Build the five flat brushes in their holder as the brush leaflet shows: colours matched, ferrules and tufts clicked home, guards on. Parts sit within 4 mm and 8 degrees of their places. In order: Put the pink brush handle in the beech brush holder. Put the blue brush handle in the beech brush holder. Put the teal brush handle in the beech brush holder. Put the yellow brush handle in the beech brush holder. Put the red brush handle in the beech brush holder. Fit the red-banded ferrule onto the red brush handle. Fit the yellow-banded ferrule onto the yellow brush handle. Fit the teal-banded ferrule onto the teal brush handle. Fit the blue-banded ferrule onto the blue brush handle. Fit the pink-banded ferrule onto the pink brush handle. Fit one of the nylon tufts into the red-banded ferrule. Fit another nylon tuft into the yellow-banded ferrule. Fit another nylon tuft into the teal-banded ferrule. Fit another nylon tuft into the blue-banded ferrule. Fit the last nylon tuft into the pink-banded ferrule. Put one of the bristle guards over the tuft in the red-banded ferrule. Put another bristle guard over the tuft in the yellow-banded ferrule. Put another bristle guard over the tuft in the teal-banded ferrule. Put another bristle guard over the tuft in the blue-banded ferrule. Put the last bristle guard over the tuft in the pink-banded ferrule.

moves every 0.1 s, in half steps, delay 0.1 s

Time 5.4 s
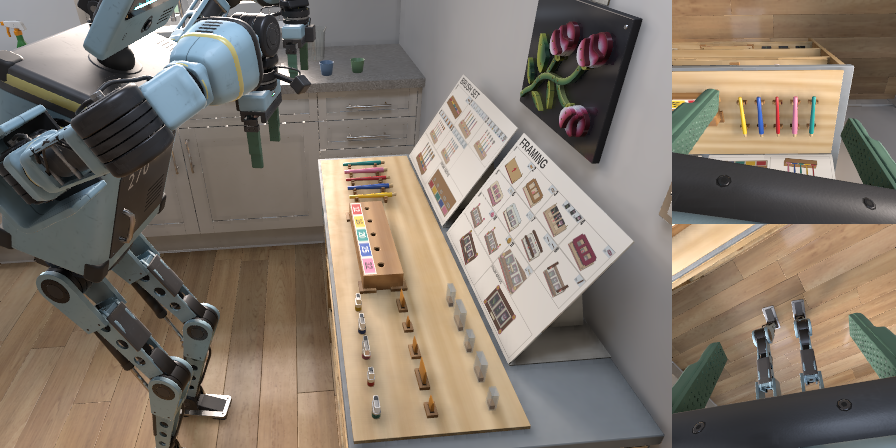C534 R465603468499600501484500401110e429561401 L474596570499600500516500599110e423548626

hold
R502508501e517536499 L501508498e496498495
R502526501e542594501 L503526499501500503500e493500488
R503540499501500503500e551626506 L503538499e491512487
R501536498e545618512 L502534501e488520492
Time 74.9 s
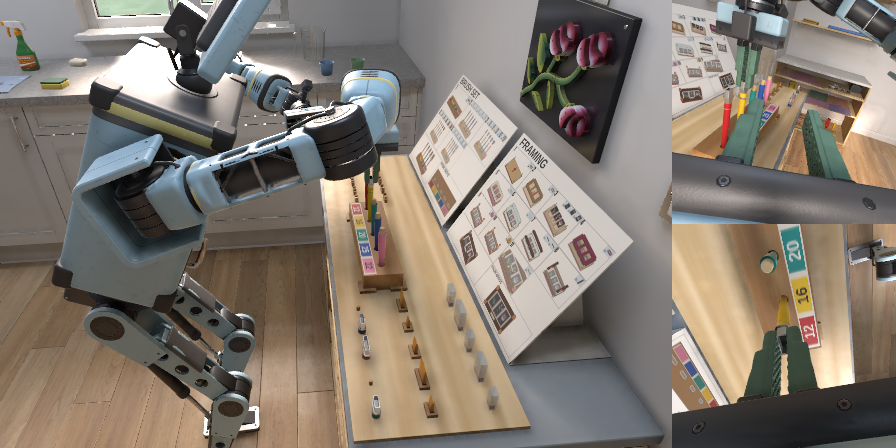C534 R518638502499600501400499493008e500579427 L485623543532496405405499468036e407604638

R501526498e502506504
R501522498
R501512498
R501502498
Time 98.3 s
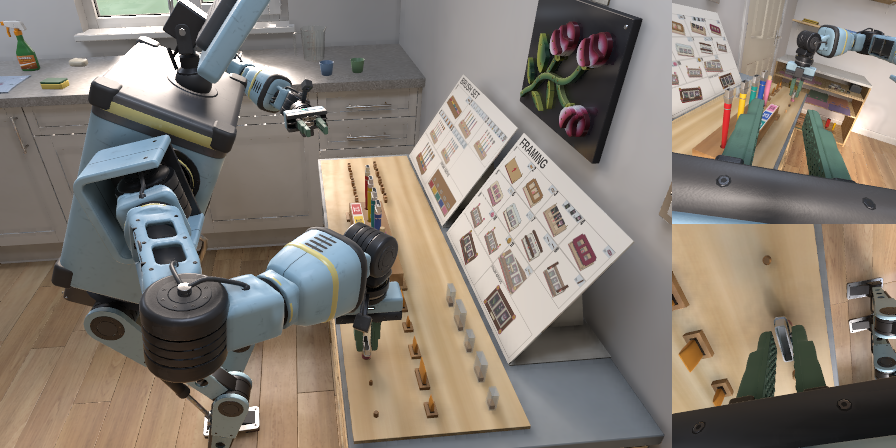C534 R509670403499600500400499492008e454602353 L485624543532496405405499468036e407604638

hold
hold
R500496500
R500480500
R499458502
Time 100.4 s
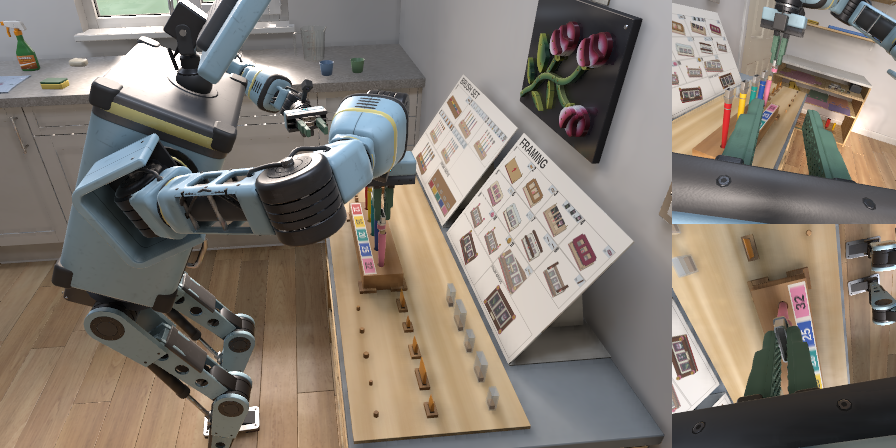C534 R521633456499600500400499492008e488579387 L485624543532496405405499468036e407604638

R503500514
hold
hold
hold
R501506498
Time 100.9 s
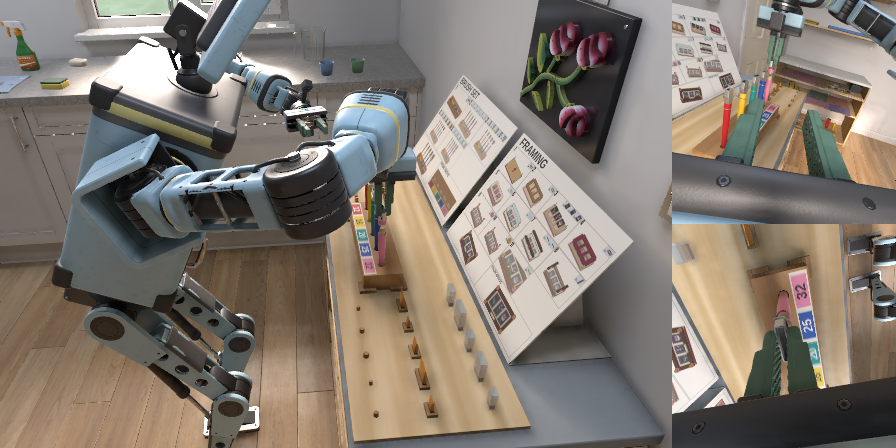C534 R521633458499600501400499492008e489579388 L485624543532496405405499468036e407604638

R501512498
R500514500
R500514500
R500516500
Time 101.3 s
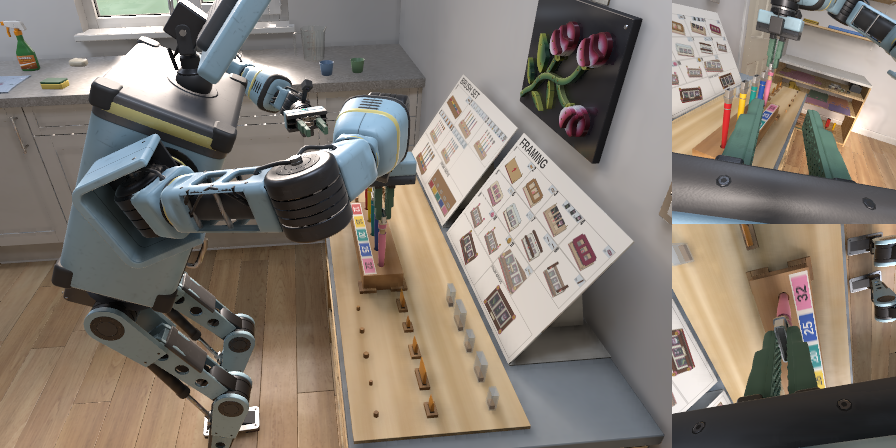C534 R521636458499600501400499492008e489580388 L485624543532496405405499468036e407604638

R500520500
R500524500
R500524500
R498526499
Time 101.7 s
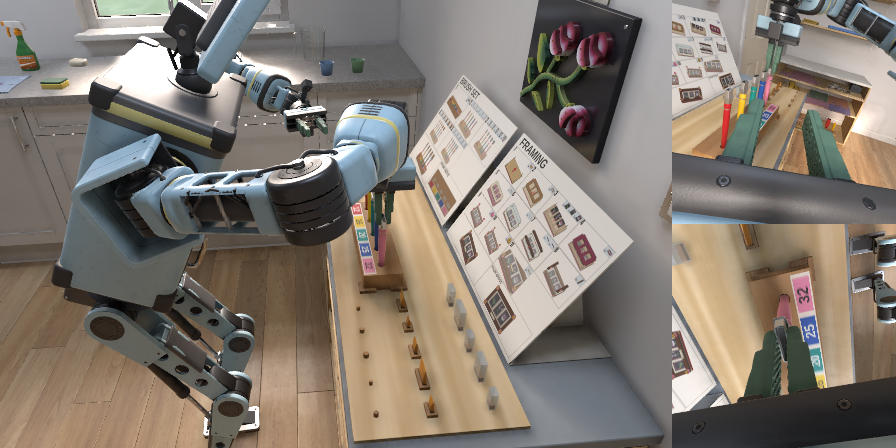C534 R521638458500600501400500492008e489582388 L485623543532496405405499468036e407604638

R499522497
R501512498
R501500498e499494502
R501492498e498488503
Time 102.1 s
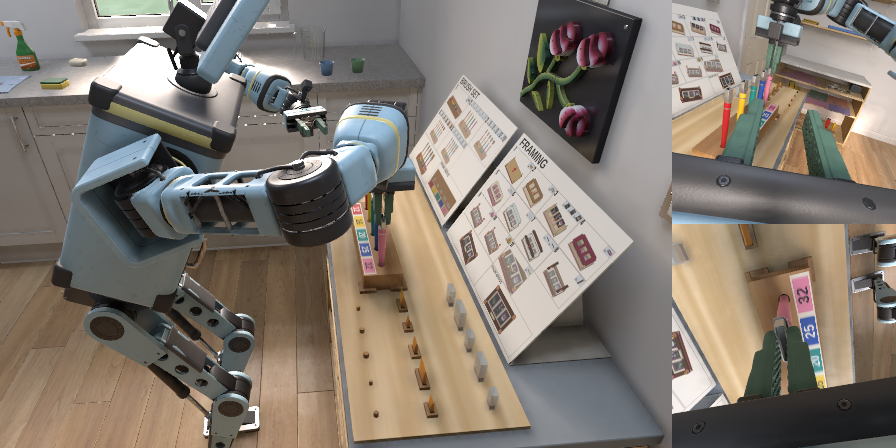C534 R521638458499600501400499492008e489581388 L485624543532496405405499468036e407604638

R500486500
hold
R500494500
hold
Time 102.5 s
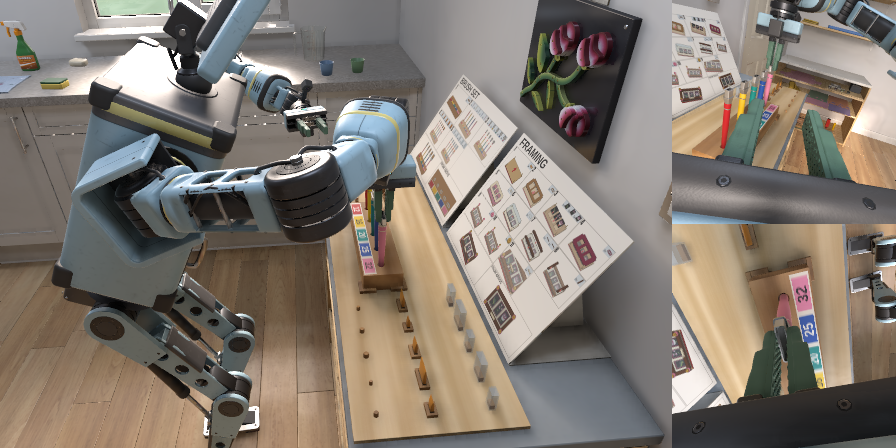C534 R521637458499600501400499492008e489580388 L485624543532496405405499468036e407604638

hold
R500508500
R500514500500500500525
hold
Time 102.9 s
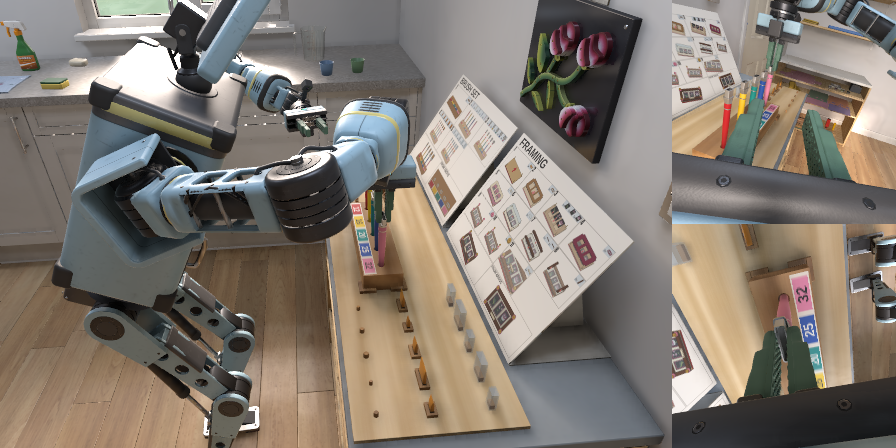C534 R521638458499600501400499492010e489581388 L485624543532496405405499468036e407604638

hold
hold
R499498497
R502480489
